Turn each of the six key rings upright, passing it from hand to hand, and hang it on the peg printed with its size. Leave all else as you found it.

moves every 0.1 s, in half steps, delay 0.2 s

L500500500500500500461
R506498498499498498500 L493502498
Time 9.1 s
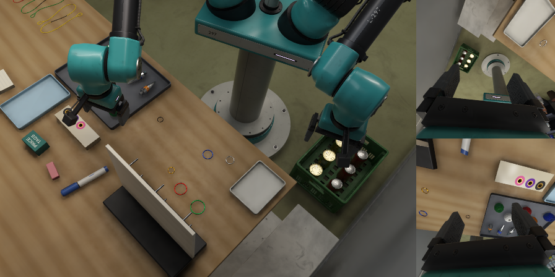C561 R440712385500600500408500538094 L580698358500600500408500538094

R514496498496494498500 L481508493500502500500
R527494495492486497500 L463516487500506500500
R540490495488480495460 L445522481500510500500
R552486493484476493500 L428528474500512500500
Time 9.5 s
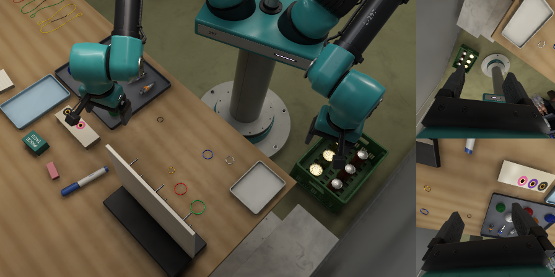C561 R443711384501600497406502533094 L575700357500600500408500540065

R560484491479472491500 L416532472500512500500
R565486489481470490500 L413536469500512500500
R565482489481470490500 L409538467498514501500
R566484488480470488500 L409538467498514501500
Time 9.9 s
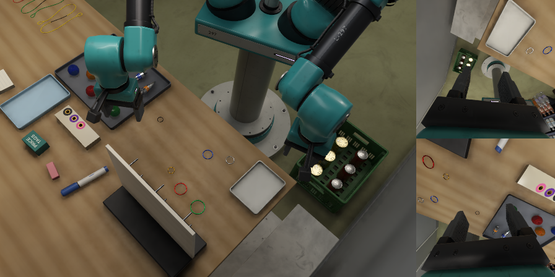C561 R456708382509598484401511512065 L558706351501600501412500548055

R563482491478470490500 L410534469498514501500
R566484491479470491500 L410536469500514500500
R566482491481470490500 L412536470500514500500
R564482492481470490500 L412536470498514501500
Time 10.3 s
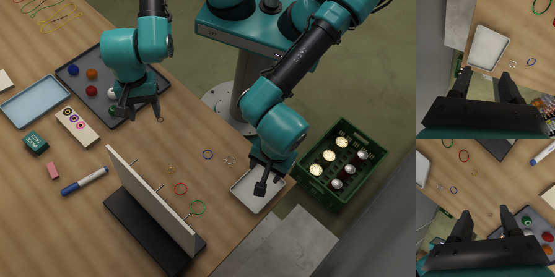C561 R470704380520594472402518487054 L538714344500600501418500557055

R566480491481470490500 L410536469498514501500
R562484492481472490500 L410540469498514501500
R557486493482474492500 L413546469500514500500
R544488496486480493500 L421550473500512500500
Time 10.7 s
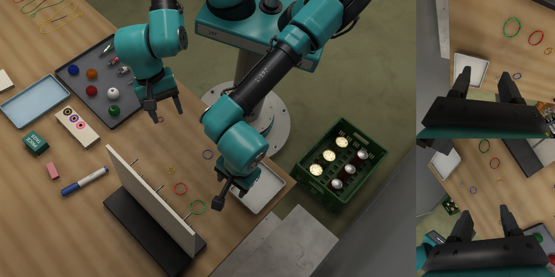C561 R484701378534587465409520463054 L519722338500600500425500566055

R530492495492486494500 L431554478498510501500
R517494499495492497500 L448548482498508501500
R507498499 L468536488498506501500
L484524493498504501500
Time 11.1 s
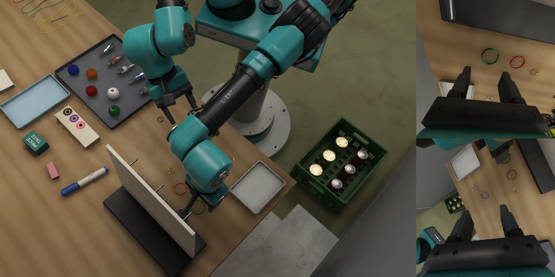C561 R492699377541583463415520452054 L504733333500600500430500572055

L493512495
hold
hold
L500502500
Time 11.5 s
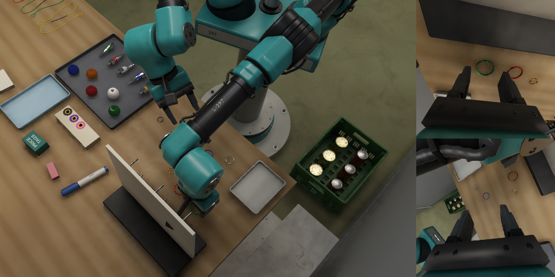C561 R492699377541583463415520452054 L501737332500600500432500573055

L500510500
L500520497
L500528497
L500530497
L500522497
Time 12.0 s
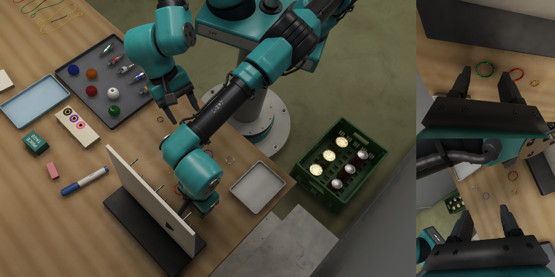C561 R492699377541583463415520452054 L501740332499600500432500573055

L500514500500500500460
L498508501500500500460
L498506501500500500460
L498506501500500500460
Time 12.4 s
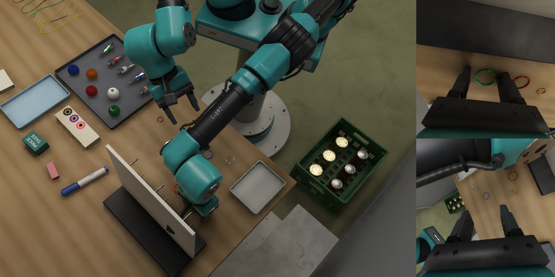C561 R492699377541583463415520452054 L502743331500600500431500573050

L498506501500500500490
L498506501500500500490
L498506501500500500490
hold
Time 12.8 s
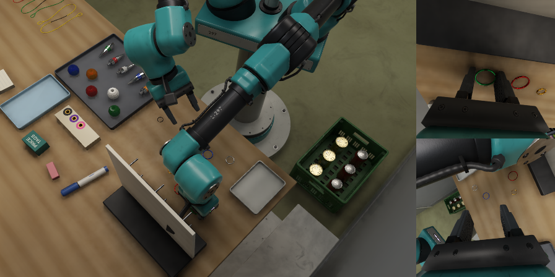C561 R492699377541583463415520452054 L502743331500600500431500573038

hold
L498496501503500503500
L498484504508500506500
L501468507515500514500
L502458512520502520500
L504458517525500523500
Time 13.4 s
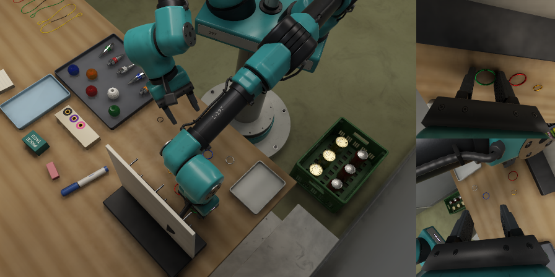C561 R492699377541583463415520452054 L501740332495600506432492573038

L507462523526500525500
L511466525528500526500
L509468526528500526500
L511468528528500526500
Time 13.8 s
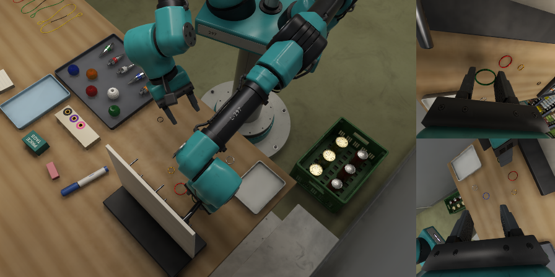C561 R492699377541583463415520452054 L503732337477594524436467569038

L512470526526500525500
L512470526528502526500
L511468525528502526500
L511468525529500525500
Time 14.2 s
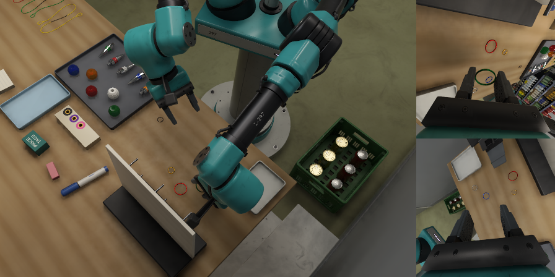C561 R492699377541583463415520452054 L505725343460582542445442560038

L512468526529500525500
R507504496497496500500 L514470525528500526500
R518506490492494499500 L512468526528500526500
R533510480484490500500 L514468525528500526500
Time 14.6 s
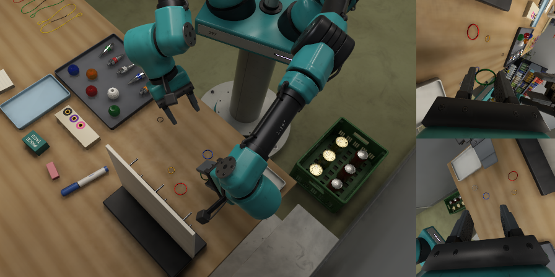C561 R492699377541583463415520451054 L507718348446562557458422546038

R545514472477486501500 L512466526528500526500
R552518466473482502500 L514468522528500526500
R555518466471482503500 L512468524528500526500
R546514474476486502500 L514468522526500525500
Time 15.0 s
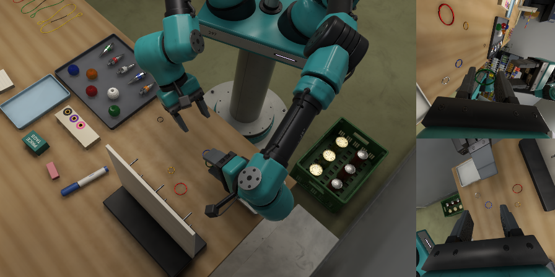C561 R501702371545577455421510440054 L510711354436538567474407528038

R534510481483488501500 L514466522526502525500
R518506487490492501500 L511470519524502522500
R508502494 L511478517521500519500
L510482512516500515500
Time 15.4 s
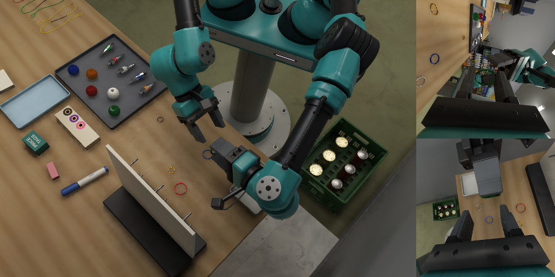C561 R509704366548571449427500432054 L512704359432513573491401509038

L508486509512500511500
hold
L501498502503500503500
hold
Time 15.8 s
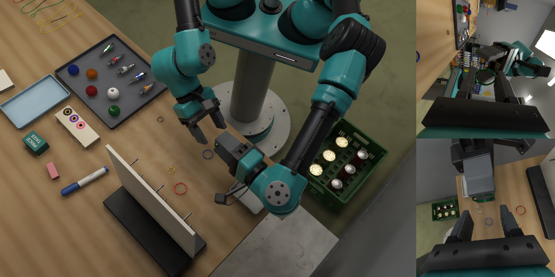C561 R509705366548571449427500432054 L514701361431500573499400500038

hold
R506500495
R512498487
R516498481
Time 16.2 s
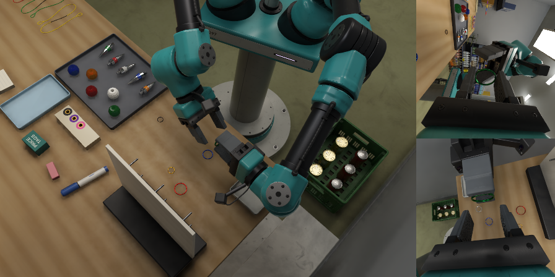C561 R510704366548571449427500432054 L514701361431500573500400500038

R516498481
R512498487
R506498492498500501460
R503500495498500501460
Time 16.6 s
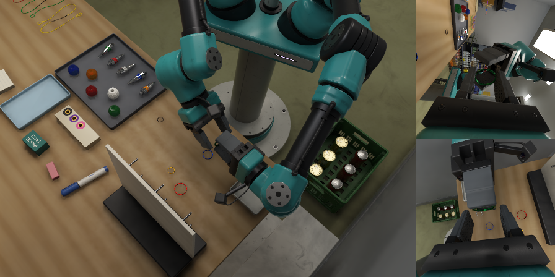C561 R513704362548571449427500432054 L514701361431500573500400500038

R503500497500500500460
R502500499500500500460
hold
hold
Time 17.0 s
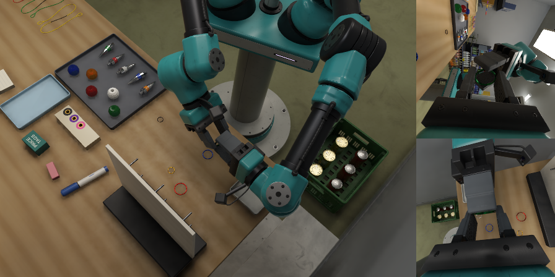C561 R513704361548571448427500432038 L514701361432500573500400500038

hold
hold
L498500501500500500513
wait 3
R496502501502502499500 L505500493499500498500
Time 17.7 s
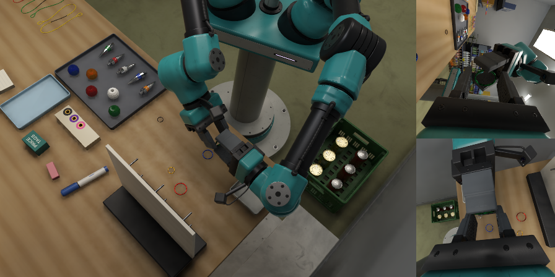C561 R513704361548571448427500432038 L514701361432500573500400500051

R490504503503504500500 L512502487
R489506499506510500500 L526502475493502495500
R493510485511518501500 L541504462487504490500
R494514474518522503500 L548504461481504487500
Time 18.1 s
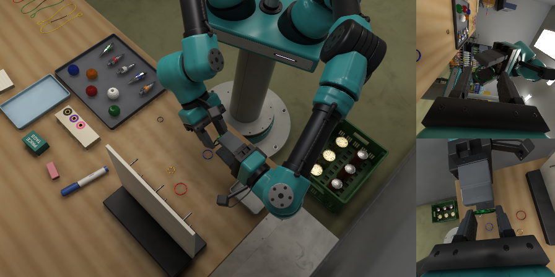C561 R512705361546572448424501435038 L517702358432503573498400502051

R493518467520526504500 L545504469476504484500
R494518465520530504500 L540502479470506481500
R496518464517532504500 L537504484469506479500
R494516465514534507500 L533506490470506481500
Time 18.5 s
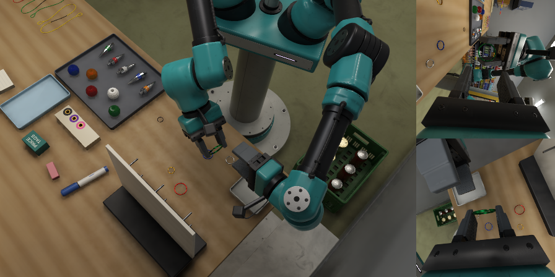C561 R510708355535580451413508451038 L527702351436524573487403520051

R494516465512534508500 L532504491470506481500
R494514465509534508500 L529504491470508481500
R494516465508534509500 L529504491470506481500
R496516467505536509500 L531506490469506479500
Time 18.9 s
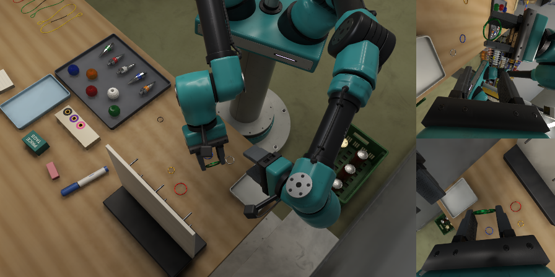C561 R509712347519586453404507475038 L534703348445548568476412542051

R494514468505536509500 L533504490469506479500
R492512470502534509500 L531504490470506481500
R494514468499534508500 L532502488470506481500
R494514468498536510500 L531502490472506479500
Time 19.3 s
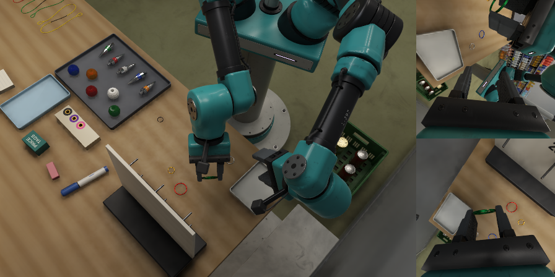C561 R508715340501589454400502501038 L541705346456570557466429561051

R494512468495536510500 L532502488472506479500
R494512468492534509500 L531504487470506481500
R494512471491532508500 L532502488469506479500
R494512468488534508500 L532500488469506479500
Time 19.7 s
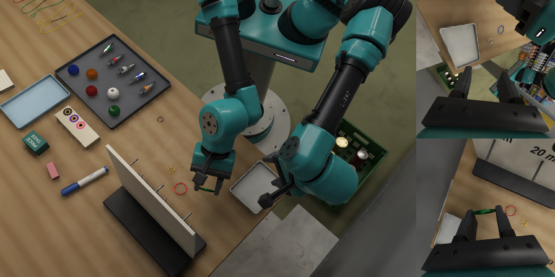C561 R506718333483587453404495527038 L548705343470586542461449576051

R494512468487532506500 L532500488470506481500
R494512468485532507500 L532502486470506481500
R492510470482532507500 L531500487470506481500
R497512471482530507500 L529500488473506481500
